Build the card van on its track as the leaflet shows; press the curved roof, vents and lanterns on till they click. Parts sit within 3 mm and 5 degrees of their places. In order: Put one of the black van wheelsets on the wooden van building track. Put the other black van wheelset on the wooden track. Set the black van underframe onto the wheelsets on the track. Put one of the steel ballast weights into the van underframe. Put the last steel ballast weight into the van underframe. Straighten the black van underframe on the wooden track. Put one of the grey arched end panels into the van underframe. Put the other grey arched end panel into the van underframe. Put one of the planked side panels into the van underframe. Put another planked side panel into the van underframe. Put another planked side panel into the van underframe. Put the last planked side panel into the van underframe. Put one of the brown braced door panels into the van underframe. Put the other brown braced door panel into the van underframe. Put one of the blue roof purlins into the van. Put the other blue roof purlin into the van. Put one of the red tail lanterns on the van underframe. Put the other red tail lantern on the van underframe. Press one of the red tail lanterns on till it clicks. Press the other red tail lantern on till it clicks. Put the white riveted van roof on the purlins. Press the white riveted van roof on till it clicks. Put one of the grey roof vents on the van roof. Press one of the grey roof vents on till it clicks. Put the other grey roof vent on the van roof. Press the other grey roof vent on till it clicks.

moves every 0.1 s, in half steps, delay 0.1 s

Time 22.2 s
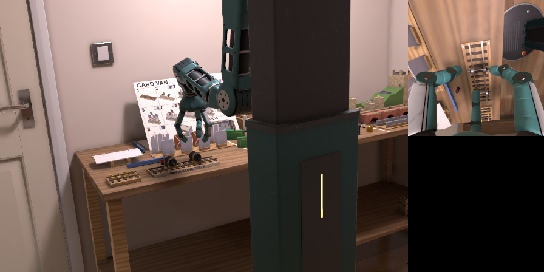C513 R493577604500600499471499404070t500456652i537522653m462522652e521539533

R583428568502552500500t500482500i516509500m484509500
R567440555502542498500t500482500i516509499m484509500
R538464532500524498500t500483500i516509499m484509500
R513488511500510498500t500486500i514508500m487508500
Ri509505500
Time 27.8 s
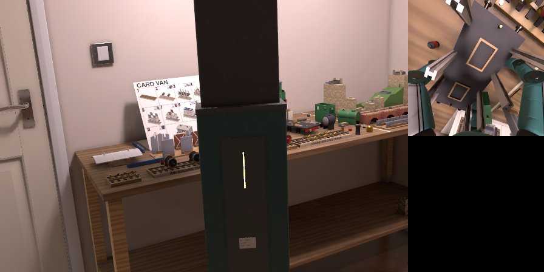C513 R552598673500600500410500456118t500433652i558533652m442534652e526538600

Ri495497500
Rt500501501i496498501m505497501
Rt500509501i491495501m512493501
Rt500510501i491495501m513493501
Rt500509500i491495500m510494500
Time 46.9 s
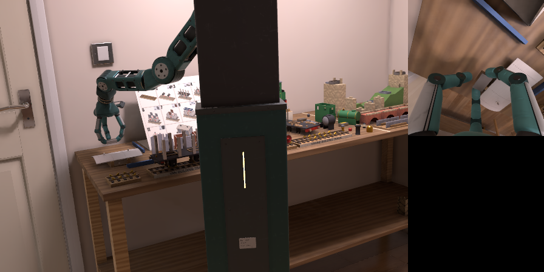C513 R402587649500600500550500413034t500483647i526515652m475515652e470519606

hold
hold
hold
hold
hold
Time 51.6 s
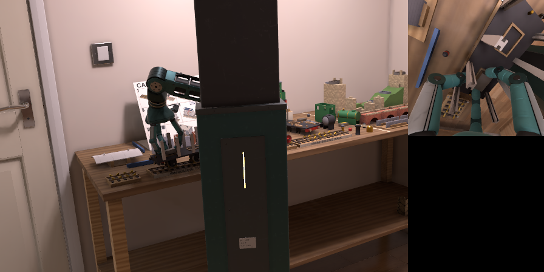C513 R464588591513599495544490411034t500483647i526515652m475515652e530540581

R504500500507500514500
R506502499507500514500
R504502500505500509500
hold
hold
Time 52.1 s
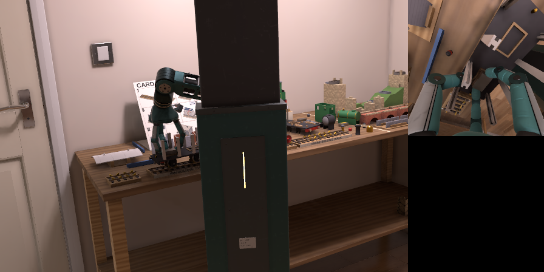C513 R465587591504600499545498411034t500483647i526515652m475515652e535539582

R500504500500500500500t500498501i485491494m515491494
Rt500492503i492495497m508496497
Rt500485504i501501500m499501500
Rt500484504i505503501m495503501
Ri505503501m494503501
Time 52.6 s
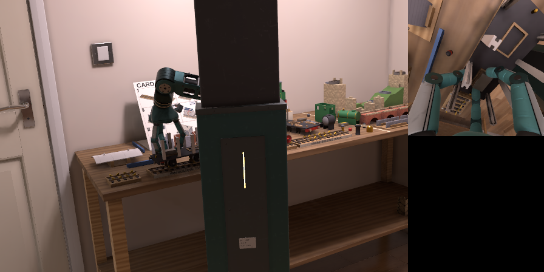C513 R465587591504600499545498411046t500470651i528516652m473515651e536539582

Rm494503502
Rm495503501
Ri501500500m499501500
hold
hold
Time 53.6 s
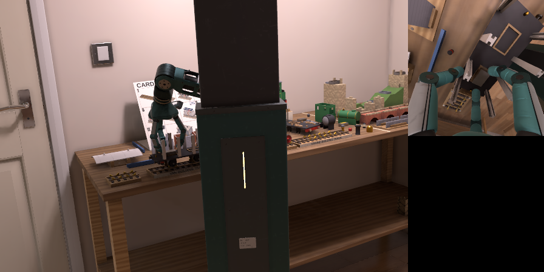C513 R465582591504600499545498411054t500465652i531518653m469518652e535539582

hold
hold
hold
R492474506t500505500i495497500m504498500
R481446516500502500500
R456426542499506503500t500505500m504498500
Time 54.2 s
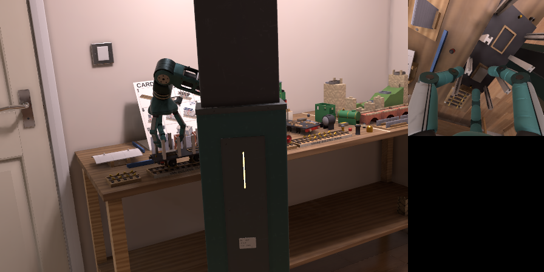C513 R464577592504600499545498411050t500467652i529516653m471517652e531540581

R436424573499508503500t500502499i496498499m503498499
R425444603499510503500t500507498i491495497m509495497
R428476619501510502500t500500501i501500500m501500500
R447506617504510503500t500499501
R465520599504508504500
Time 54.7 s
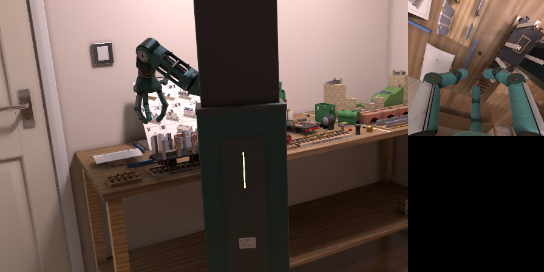C513 R448564615502600498537498407037t500472652i522513651m477513651e508539585

R484518557i502501501m498501501
R494508519
hold
hold
hold
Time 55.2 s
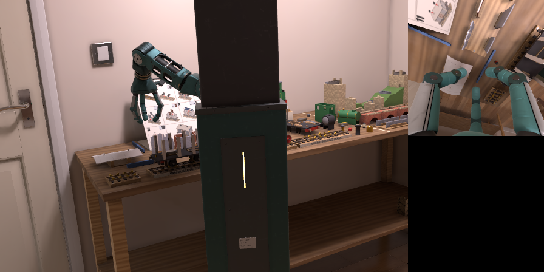C513 R444567625500600500535500406043t500470652i526515653m474515652e506538587

hold
B499500497
B494500486
R502500499 B488500471
B482501456
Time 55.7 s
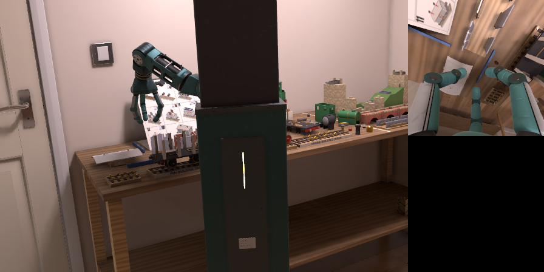C513 R446567626500600500533500406043t500470652i526515653m474515652e507538585

R503498496 B478501443
B474502434
B471502428
R501500502 B470502426
B470502426
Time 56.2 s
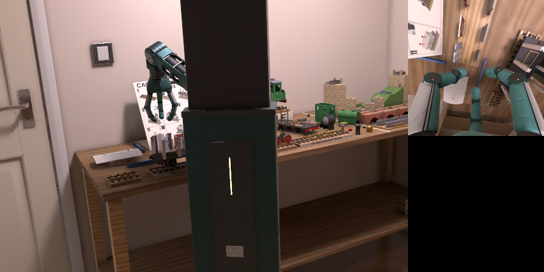C513 R462567628500600500511500401043t500470652i526515653m474515652e512538575

B472502429
B475502437
R499502502 B479501448
B484501461
B489501474
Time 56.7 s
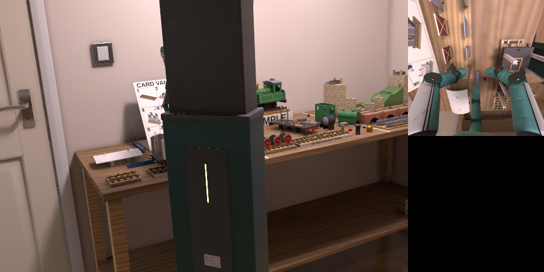C513 R477567627500600500488500401043t500470652i526515653m474515652e514538565

R499500502 B495500488
R497500501 B499500493
R499500502 B501500486
B501500472
B500500459
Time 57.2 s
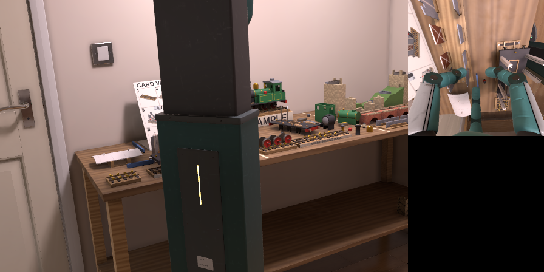C513 R481567628500600500482500402043t500470652i526515653m474515652e515538564

R503498499 B500500449
B500500440
B500500433
B500500427
B500500423
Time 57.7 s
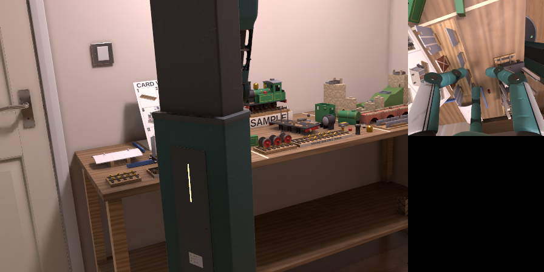C513 R502567633500600500462500408043t500470652i526515653m474515652e522538563

B500500419
B500500418
R500500498 B500500419
B500500422
B500500426
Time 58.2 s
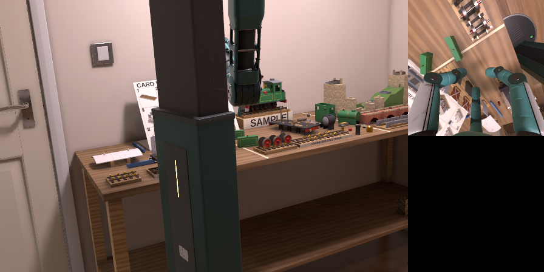C513 R532567632500600500437500422043t500470652i526515653m474515652e531538560

B500500432
B500500440
B500500449
B500500459
B500500470
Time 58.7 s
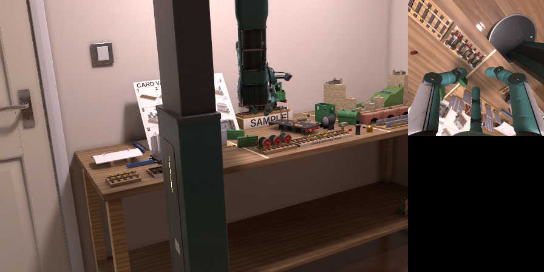C513 R554567626500600500421500439043t500470652i526515653m474515652e536538556

R498500502 B500500482
hold
B504500502
B511500508
B519500513
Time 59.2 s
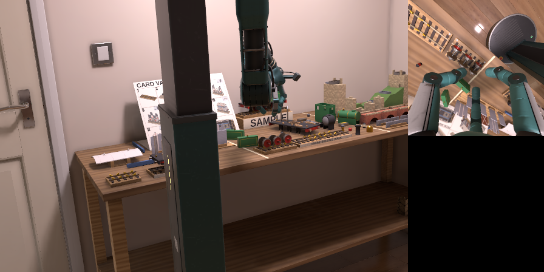C513 R558567625500600500419500442043t500470652i526515653m474515652e539538556

R504502501 B526501518
B533501523
B539501526
B545501530
R500500502 B551502535
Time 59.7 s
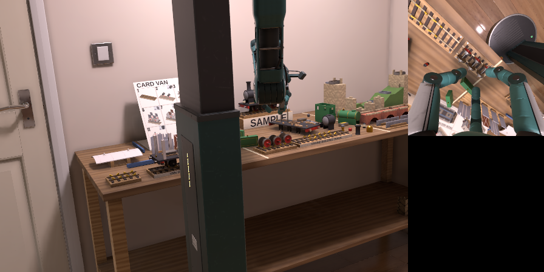C513 R566567633500600500423500436043t500470652i526515653m474515652e554538563

B557502539
B561502541
B565503544
B568503547
B571503548
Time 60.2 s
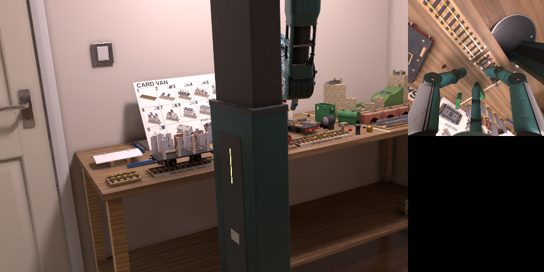C513 R580567650500600500434500425043t500470652i526515653m474515652e579538580

B573503549
B575504551
B575504551
B574504550
B573504549
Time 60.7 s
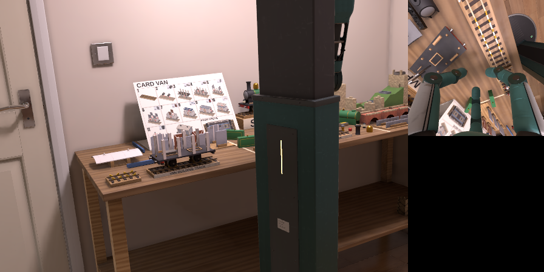C513 R594567674500600500449500414043t500470652i526515653m474515652e605538605

B572504548
B569503545
R498500499 B565503543
B561503542
B557503539
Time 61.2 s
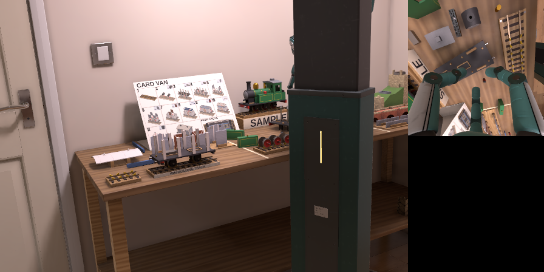C513 R602567698500600500465500406043t500470652i526515653m474515652e625538631

B552502534
B546502530
B540502526
B534501521
B527501515
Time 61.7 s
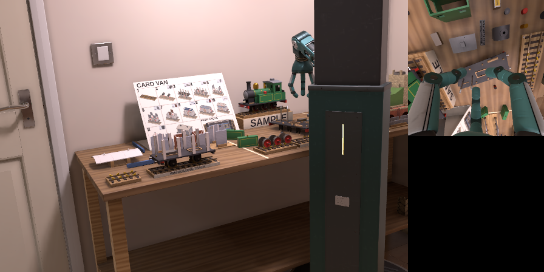C513 R605567715500600500477500403043t500470652i526515653m474515652e636538650

R501500498 B519501511
B512501507
hold
hold
hold
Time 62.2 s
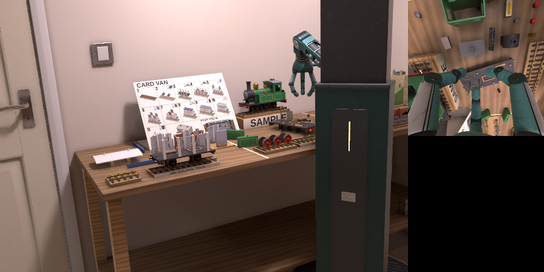C513 R607567721500600500479500402043t500470652i526515653m474515652e638538655

hold
hold
hold
hold
hold
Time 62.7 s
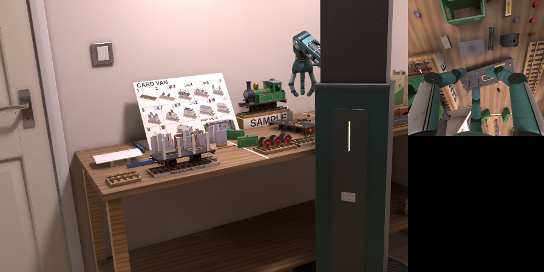C513 R607567720500600500479500402043t500470652i526515653m474515652e638538655

hold
R502524524500494500500 B500500500
R505550554500488500500
R508568577500484500500
R508578588500480500500
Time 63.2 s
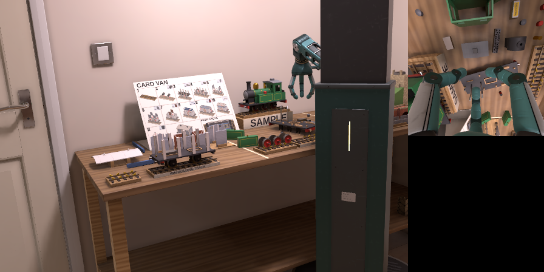C513 R607574727500600500485500401043t500470652i526515653m474515652e638538659

R508584591500478500500
R509582587502478501500
R507570562502484501500
R505556535503490499500
R502532513
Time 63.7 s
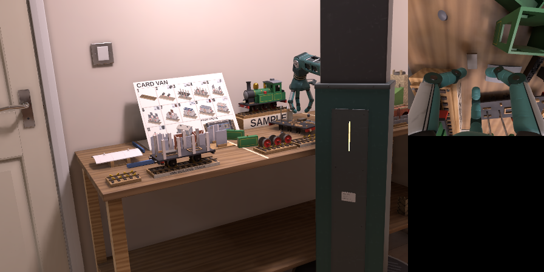C513 R609594747500600498502498400043t500470652i526515653m474515652e636534670

hold
hold
R500500500502500501500
hold
hold
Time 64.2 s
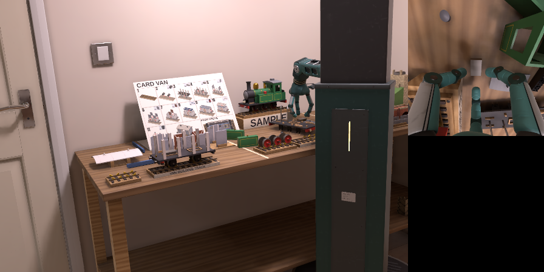C513 R609596748500600500503500400043t500470652i526515653m474515652e636534670

R502518501499502502500
R503534502
R503534502500502500500
R502522501
R500510500
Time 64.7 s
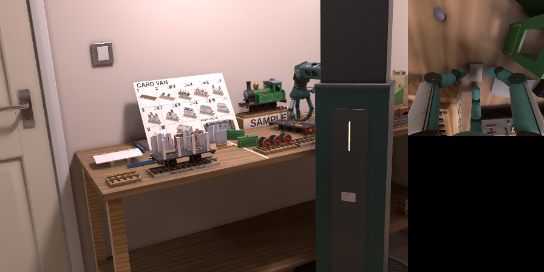C513 R609602748500600500502500400043t500470652i526515653m474515652e636534671

hold
hold
Rt500506500i495497500m505497500
Rt500511500i490494500m510494500
Rt500512500i489494500m510494500
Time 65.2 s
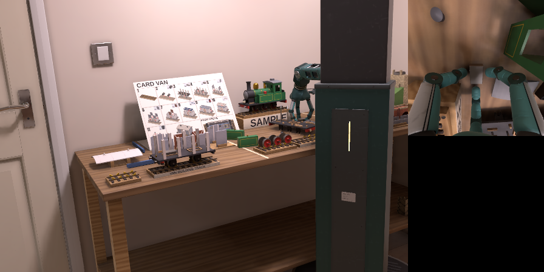C513 R609602748500600500502500400034t500476653i523513653m478513653e636534671

Rt500502499i498499499m502499499
Rt500505497i493496496m506497496
Rt500510494i486492492m511494493
Rt500514494i483490491m515491492
Rm512493494
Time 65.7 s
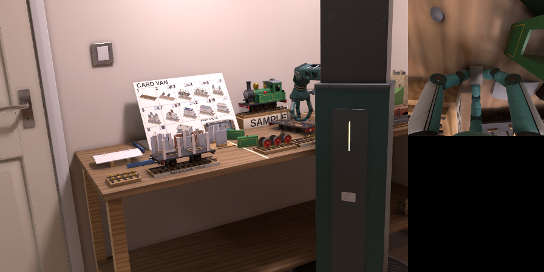C513 R609603748500600500502500400022t500480651i519511651m486508650e636534671

Rt500508497i489494495m505497498
hold
hold
R500498500i489493495
R500484500e499482502
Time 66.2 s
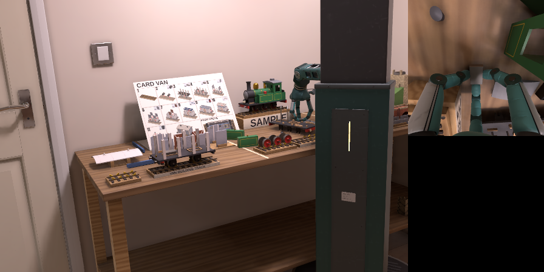C513 R609603748500600500502500400023t500479652i519511651m486508650e636534671

R500466500e499464502
R499450502t500509496i488492494m507496496e499454502
R500444500i489492494e500456500
R500446500t500511495i487491493m508495495e500456500
R500454500t500512495i485490493m510494495e500456500
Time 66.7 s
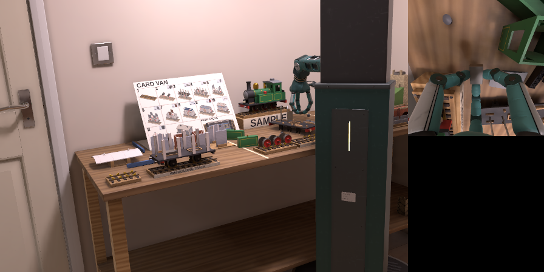C513 R609591748500600500502500400022t500480652i519511651m486508650e636523671

R500464500t500513494i484490492m510494494e499456502
R500476500i485490492e498462503
Ri485490492
Ri485489492m510494495
Ri485489492
